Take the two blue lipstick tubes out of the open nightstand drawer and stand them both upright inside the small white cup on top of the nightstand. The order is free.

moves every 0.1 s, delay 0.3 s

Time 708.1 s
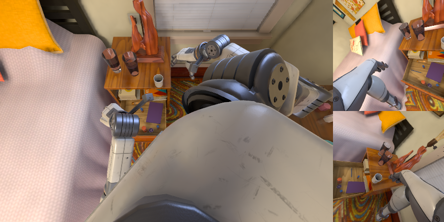C569 R519632354499600500424500565096t515488623i521606624m504606625r487607622l472604602e582574289 L456631295500600499576500435096t515512623i521394624m504394625r487393622l472396602e462606216 E450569

hold
Rm500498500
Ri498500500m500481499r500489501l500498501
Ri496500500m500456485r500458494l502476507
Ri495500500m502446462r502437467l506446496
Rm502460457r503451448l507440468
Ri498500500m502484470l505463455
Rl501490466
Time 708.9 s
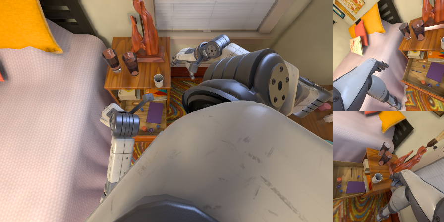C569 R519632354499600500424500565085t515488623i518605624m504571616r487575620l473588608e582574289 L456631295500600499576500435096t515512623i521394624m504394625r487393622l472396602e462606216 E450569

Rm500499494l500500486
Rm500500496r500500498l500502495
R500501500m500500497r500501496l500501497 L500501500
R500503500e500503500 L500503500e500503500
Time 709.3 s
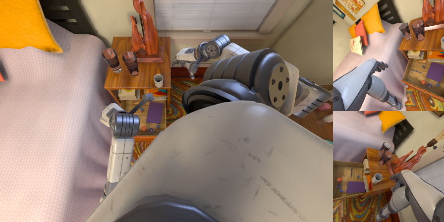C569 R519632354499600500424500565072t515488623i515605624m506544577r490540571l478538563e582574289 L456631295500600499576500435096t515512623i521394624m504394625r487393622l472396602e462606216 E450569

R500507500r500500498e500507500 L500507500e500507500
R500510500r500500499e500510500 L500510500e500511500
R500513500e500513500 L500513500e500514500
R500515500e500516500 L500516500e500517500
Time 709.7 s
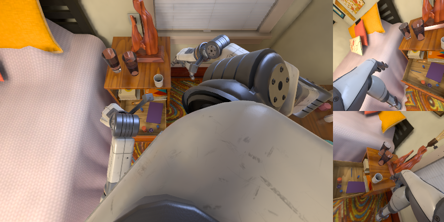C569 R517638353499600500423500564072t515488623i515606624m506544575r490540567l478539560e581580289 L455637292500600499578500437096t515512623i521394624m504394625r487393622l472396602e462612213 E450569

R500518500e500519500 L500519500e500519500
R500521500e500521500 L500521500e500520500
R500525500e499522500 L500524500e500521499
R500526500e499522500 L500525500e500521498
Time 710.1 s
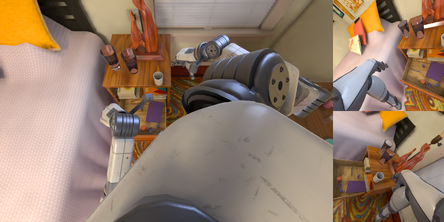C569 R519636354499600500423500564072t515488623i515606624m506544575r490540566l478539560e582577290 L456635294500600499577500437096t515512623i521394624m504394625r487393622l472396602e463609215 E450569

R500522500e500521500 L500522500e500521499
R500521500e500521500 L500521500e500521500
R500520500e500521500 L500520500e500521500
R500521500e500521500 L500521500e500521500
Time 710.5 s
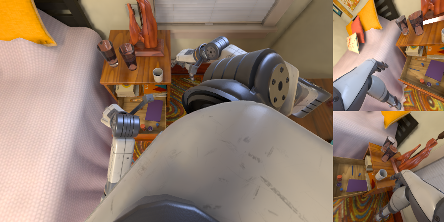C569 R516638352500600500422500563072t515488623i515606624m506544575r490540566l478539560e580578288 L454637290500600499578500437096t515512623i521394624m504394625r487393622l472396602e462610211 E450569

R500521500e500521500 L500521500e500521500
R500522500e500521500 L500522500e500521500
R500520500e500521500 L500520500e500521500
R500520500e500521500 L500520500e500521500
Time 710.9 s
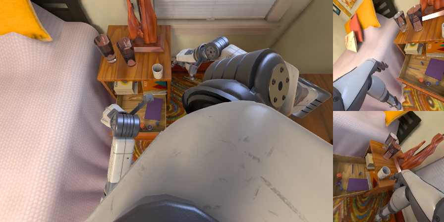C569 R516642357499600500422500563072t515488623i515606624m506544575r490540566l478539560e580582294 L455640296500600499578500437096t515512623i521394624m504394625r487393622l472396602e463614217 E450569

R500520500e500521500 L500520500e500521500
R500521500e500521500 L500521500e500521500
R500521500e500521500 L500521500e500521500
R500521500e500521500 L500521500e500521500
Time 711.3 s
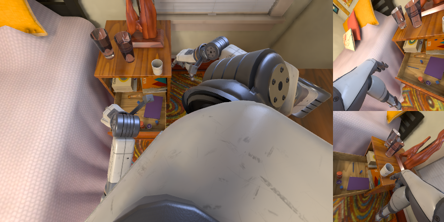C569 R519639351500600500423500564072t515488623i515606624m506544575r490540566l478539560e582580287 L456638291500600499577500437096t515512623i521394624m504394625r487393622l472396602e464612211 E450569

R500521500e500521500 L500521500e500521500
R500521500e500521500 L500522500e500521500
R500521500e500521500 L500521500e500521500
R500520500e500521500 L500520500e500521500
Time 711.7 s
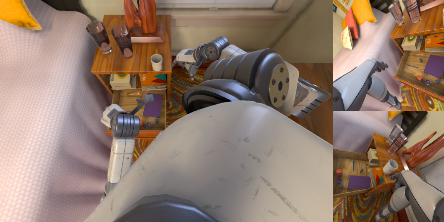C568 R513634355499600500423500564072t515488623i515606624m506544575r490540566l478539560e576574290 L450633294500600499577500436096t515512623i521394624m504394625r487393622l472396602e457605215 E450569

R500521500e500520500 L500520500e500520500
R500521500e500520500 L500520500e500520500
R500519500e500520500 L500520500e500520500
R500518500e500520500 L500519500e500520500
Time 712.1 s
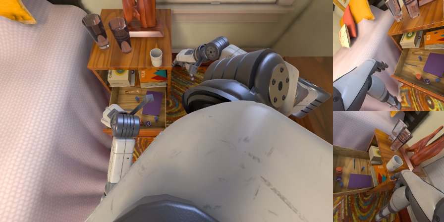C569 R519638351499600500423500564072t515488623i515606624m506544575r490540566l478539560e583578287 L457637290500600499578500437096t515512623i521394624m504394625r487393622l472396602e465609211 E450569

R500520500e500520500 L500520500e500520500
R500520500e500520500 L500520500e500520500
R500520500e500520500 L500520500e500520500
R500519500e500519500 L500519500e500520500
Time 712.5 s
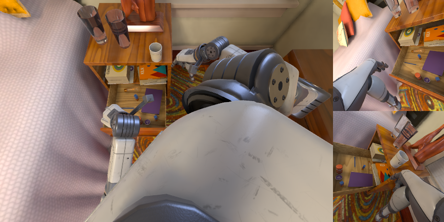C569 R521637350499600500423500564072t515488623i515606624m506544575r490540566l478539560e584578286 L458636290500600499577500436096t515512623i521394624m504394625r487393622l472396602e465609211 E450569

R500520500e500520500 L500519500e500520500
R500520500e500520500 L500520500e500520500
R500520500e500520500 L500520500e500520500
R500520500e500520500 L500520500e500520500
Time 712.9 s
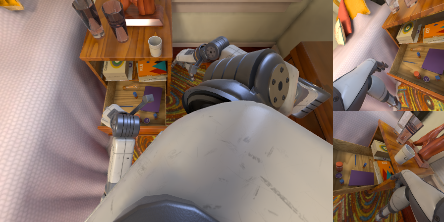C569 R518637353499600500423500564072t515488623i515606624m506544575r490540566l478539560e581577289 L456636292500600499578500437096t515512623i521394624m504394625r487393622l472396602e463608213 E450569

R500521500e500520500 L500521500e500520500
R500520500e500520500 L500520500e500520500
R500519500e500520500 L500519500e500520500
R500520500e500520500 L500520500e500520500
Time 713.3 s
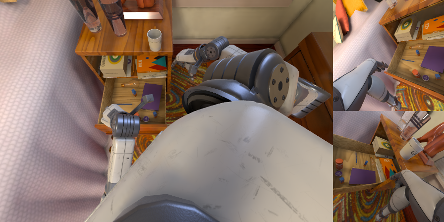C569 R517637353499600500423500564072t515488623i515606624m506544575r490540566l478539560e580577289 L455636292500600499577500437096t515512623i521394624m504394625r487393622l472396602e462608213 E450569

R500520500e500520500 L500520500e500520500
R500519500e500520500 L500519500e500520500
R500517500e501519500 L500517500e500520501
R500515500e501518500 L500515500e500520502
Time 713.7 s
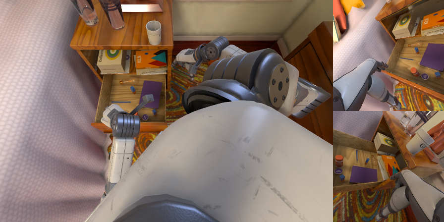C569 R517638353499600500422500563072t515488623i515606624m506544575r490540566l478539560e581578290 L455637291500600499578500438096t515512623i521394624m504394625r487393622l472396602e464609212 E450569

R500512500e501515500 L500512500e500516502
R500508500e500510500 L500508500e500510501
R500505500 L500505500e500505500
L500502500
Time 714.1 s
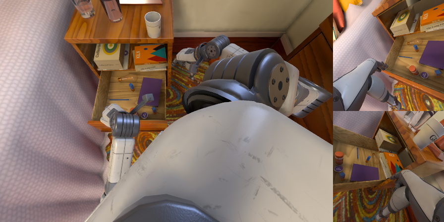C569 R514634352499600500422500563072t515488623i515606624m506544575r490540566l478539560e579576288 L453633290500600499578500437096t515512623i521394624m504394625r487393622l472396602e461607212 E450569

hold
hold
hold
E500497
E500483
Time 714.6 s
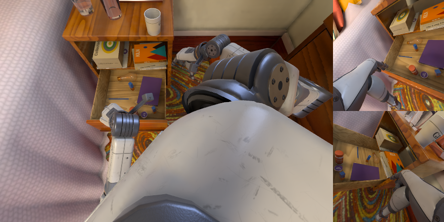C569 R520633353499600500423500564072t515488623i515606624m506544575r490540566l478539560e583576289 L457632293500600499577500437096t515512623i521394624m504394625r487393622l472396602e465608214 E450569

E500467
E500461
E500471
hold
hold
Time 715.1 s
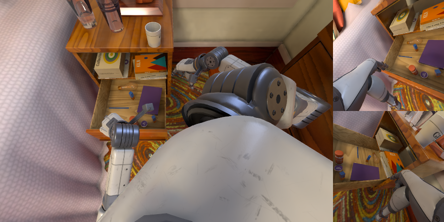C565 R520634352499600500423500564072t515488623i515606624m506544575r490540566l478539560e583577288 L457633292500600499577500437096t515512623i521394624m504394625r487393622l472396602e465609213 E450564

hold
hold
hold
hold
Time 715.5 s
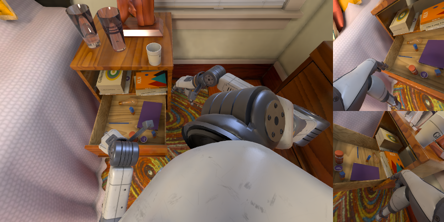C560 R518641350499600500423500564072t515488623i515606624m506544575r490540566l478539560e582584286 L456640290500600499577500436096t515512623i521394624m504394625r487393622l472396602e463616211 E450560

R495499497500497500500t500506502i500494502
R489498494501494500500t500512501i500489501
R482496489501490500500t500511501i500488501
R477496485501486500500t500511500i500489500
R474497483502483500500t500510500i500488500
R474499482502482500500t500511500i500488500
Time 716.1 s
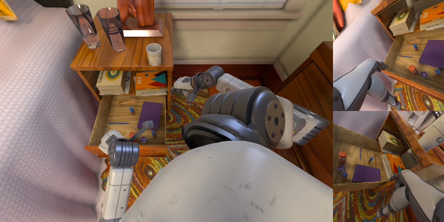C560 R514640347499600501418499557056t515498625i515594626m506544575r490540566l478539560e582583287 L456640289500600499577500436096t515512623i521394624m504394625r487393622l472396602e463616211 E450560

R475501482502482500500t500511500i500489500
R477504483502482500500t500510500i500488500
R479507482502482500500t500510500i500493500
R481509482502482500500t500509500i500495500
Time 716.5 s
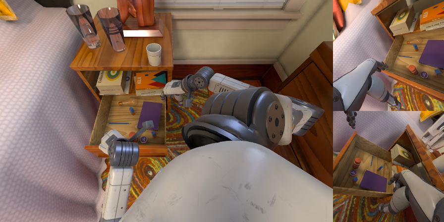C560 R504640340500600503407499536038t515509625i515581626m506544575r490540566l478539560e581582292 L456640290500600499577500436096t515512623i521394624m504394625r487393622l472396602e463616211 E450560

R482511483502482500500t500502499i500494499l501500499
R484513484502482500500t501514497i502480496m500500497r500500498l501500498
R485514483502482500500t500504499i500495499m500500499r500500499l500500499
R485515483502482500500t501515497i501489497m500500498r500500498l500500498
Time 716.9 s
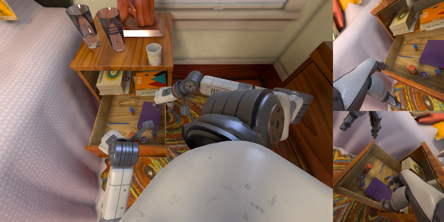C560 R495643333499600507400498510022t515521625i516572626m506544574r490540566l478539560e578581299 L456640290500600499577500436096t515512623i521394624m504394625r487393622l472396602e463616211 E450560

R486517484502483500500t499495501i498510502m500500502r500500501l500500501
R486520484502483500500
R487528485502484501500t499492502
R489536488501486501500
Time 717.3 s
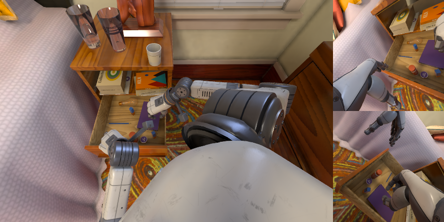C560 R488650326498600510402499482004t516532622i517559623m506544572r490540565l479539558e574582306 L456640290500600499577500436096t515512623i521394624m504394625r487393622l472396602e463616211 E450560

R492541492501491500500
R495540496501495500500
R498531499
R499521501
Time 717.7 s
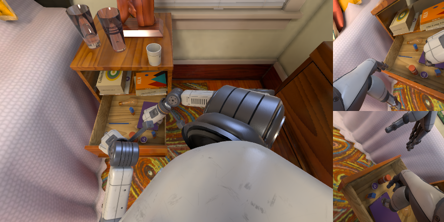C560 R483666320495599511408500460018t515524624i515569625m506544575r490540566l479539560e564593306 L456640290500600499577500436096t515512623i521394624m504394625r487393622l472396602e463616211 E450560

R500511501500500500500
hold
hold
R500506502
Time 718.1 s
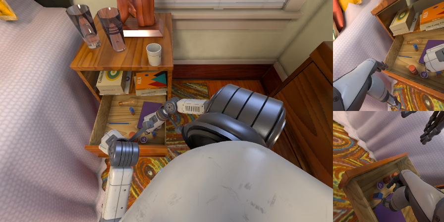C560 R482676320495599512409500458018t515524624i515569625m506544575r490540566l479539560e560598304 L456640290500600499577500436096t515512623i521394624m504394625r487393622l472396602e463616211 E450560

R500513504
R500515504
R500515503
R499515501
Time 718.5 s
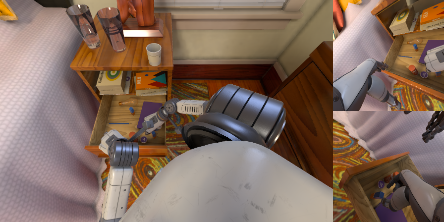C560 R482678320495599512409500458018t515524624i515569625m506544575r490540566l479539560e559598304 L456640290500600499577500436096t515512623i521394624m504394625r487393622l472396602e463616211 E450560

R499513501
hold
R500502501
hold
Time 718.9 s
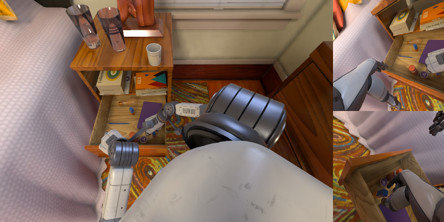C560 R482684321495599512409500458018t515524624i515569625m506544575r490540566l479539560e555601303 L456640290500600499577500436096t515512623i521394624m504394625r487393622l472396602e463616211 E450560

R500500500t500506500i500495500
hold
Rt500506500i500495500
Rt500505500i500495500
Rt500504500i500495500
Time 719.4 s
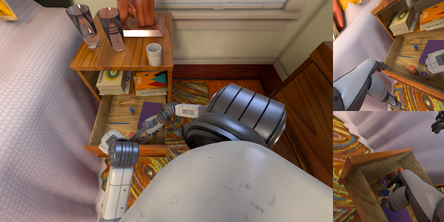C560 R482685322495599512409500458016t515525624i515568626m506544575r490540566l479539560e554602302 L456640290500600499577500436096t515512623i521394624m504394625r487393622l472396602e463616211 E450560

Rt500505500i501494500
Rt501504498i501495498m500500499
Rt501510496i502490496m500500497r500500497l500500498
Rt501515495i502486495l501500497
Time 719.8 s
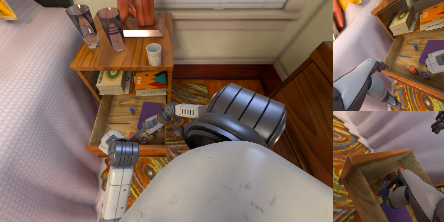C560 R482685322495599512409500458007t515531625i515563626m506544574r490540566l479539560e554602302 L456640290500600499577500436096t515512623i521394624m504394625r487393622l472396602e463616211 E450560

Rt501514496m500500497r500500497
Rm500500497r500500497l501501497
Rm500500497r500500497
Rm500500497r500500497l500500498
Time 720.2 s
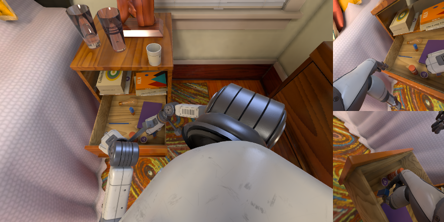C560 R482685322495599512409500458005t515532624i516561625m506544572r490540563l479539557e554602302 L456640289500600499577500436096t515512623i521394624m504394625r487393622l472396602e463616211 E450560

Rm500500497r500500497l500500498
hold
R499496500m500500497r500501497l500501498
R498488501
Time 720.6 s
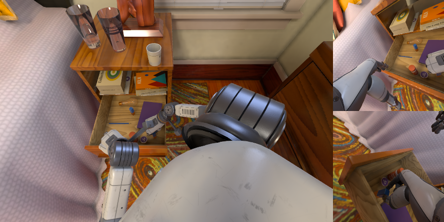C560 R482685322495599512409500458005t515532624i515561625m506544568r490540560l479540554e554602302 L456640290500600499577500436096t515512623i521394624m504394625r487393622l472396602e463616211 E450560

R498478501m500500497l500501498
R497470501r499501499
R495462502
R495455503500501500500e512484510
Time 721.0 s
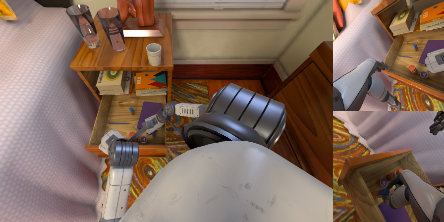C560 R481683322495599512409500458005t515532624i515561625m506544565r491541557l479541552e555601303 L456640289500600499577500436096t515512623i521394624m504394625r487393622l472396602e463616211 E450560

R495450505500504500500m500501499r500502499
R495449507499508500500
R496447511499511500500
R497447513500513500500
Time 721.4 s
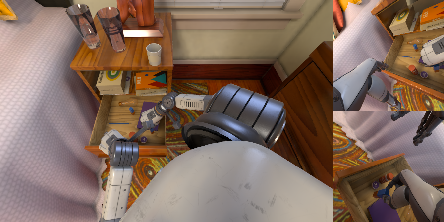C560 R480667323495599512409500458005t515532624i515561625m506544563r490542556l478541551e561595307 L456640289500600499577500436096t515512623i521394624m504394625r487393622l472396602e463616211 E450560

R497446515500515500500
R496447515499516500500e503486509
R497447515499516500500
R497447515500515500500
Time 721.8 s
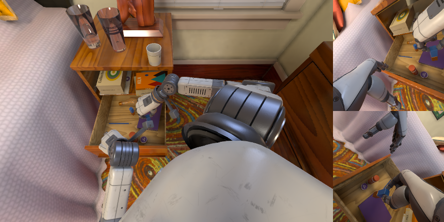C560 R478640328497599513403500476006t515532624i515561625m507545563r490543556l478541551e566583314 L456640289500600499577500436096t515512623i521394624m504394625r487393622l472396602e463616211 E450560

R497447514500515500500
R496446515500516500500
R497447515499515500500
R498447516499515500500
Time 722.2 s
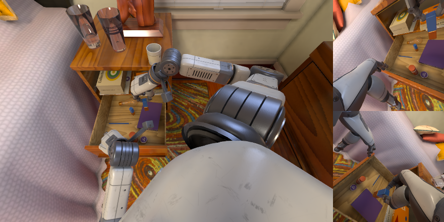C560 R477617334499599513400500499006t515532624i515561625m507545563r490543556l478541551e566576319 L456640289500600499577500436096t515512623i521394624m504394625r487393622l472396602e463616211 E450560

R500450518500515500500e489470517
R503452523500515500500e489474514
R508456528500515500500e489486510
R513459533500515500500e489492508
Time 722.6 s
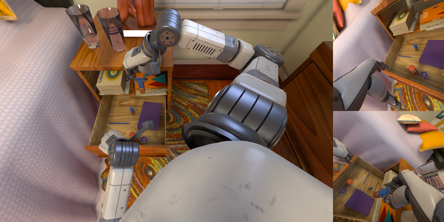C560 R476596340502599512402500519006t515532624i515561625m507545563r490543556l478541551e563568325 L456640290500600499577500436096t515512623i521394624m504394625r487393622l472396602e463616211 E450560

R516465537500513500500
R519472538500512500500
R519479535500510500500
R514487526501507500500
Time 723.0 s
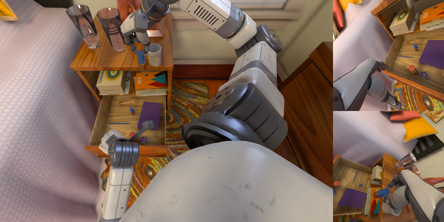C560 R480575354505599511410500544006t515532624i515561625m507545563r490543556l478541551e557560331 L456640290500600499577500436096t515512623i521394624m504394625r487393622l472396602e463616211 E450560

R509494515
R504498507501501499500
hold
hold
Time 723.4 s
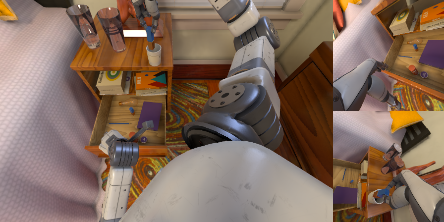C560 R487567367506599510416500555006t515532624i515561625m507545563r490543556l478541551e556557331 L456640289500600499577500436096t515512623i521394624m504394625r487393622l472396602e463616211 E450560

hold
R498502505500498500500
R496505510500497501500
R496509510500497501500
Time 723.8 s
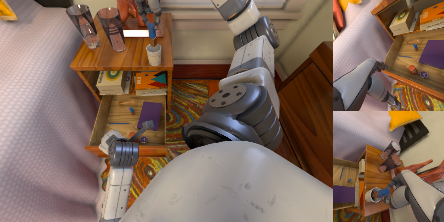C560 R488566368507599511417500555006t515532624i515561625m507545563r490543556l478541551e556558332 L456640289500600499577500436096t515512623i521394624m504394625r487393622l472396602e463616211 E450560

R497512507
R499513503
R500513500
R499515499
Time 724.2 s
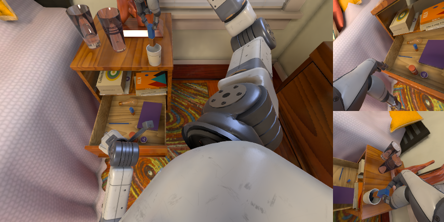C560 R487569371506599511415500552006t515532624i515561625m507545563r490543556l478541551e555559332 L456640289500600499577500436096t515512623i521394624m504394625r487393622l472396602e463616211 E450560

R499518499
R500519499
R500518499
R500516499
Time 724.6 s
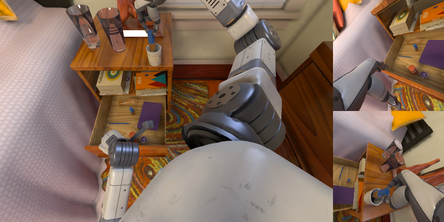C560 R486576372506599511415499552006t515532624i515561625m507545563r490543556l478541551e559559330 L456640290500600499577500436096t515512623i521394624m504394625r487393622l472396602e463616211 E450560

R500514499
R499512499
R499510499
R500506500
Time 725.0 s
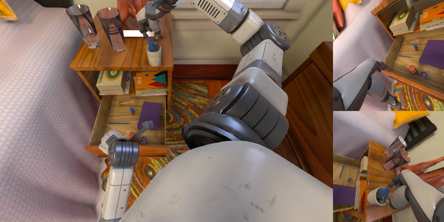C560 R486583372506599511415499552006t515532624i515561625m507545563r490543556l478541551e561559328 L456640290500600499577500436096t515512623i521394624m504394625r487393622l472396602e463616211 E450560

hold
hold
hold
hold
